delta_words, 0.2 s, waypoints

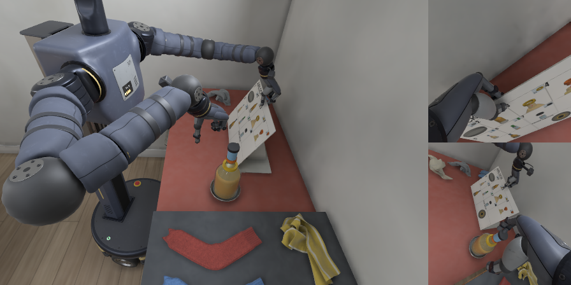R 18 457 525, 0 100 0, 67 0 74, 74, tips 15 2 124, 24 91 126, 7 91 126, -10 40 66, -21 39 59. L 282 557 868, -27 96 -2, -96 -27 -4, 0, tips 15 -37 124, 23 -50 125, 6 -51 124, -10 -43 56, -22 -42 51. Base. Camera 1572, 6 69 72, 100 -8 0

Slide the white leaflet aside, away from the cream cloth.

R right 0 open 1t501500500i500500500r500500500l500500500 L right 16 up 2 tipaway 0t506477491i497510496m500505498r500500500l500500500 B500500500
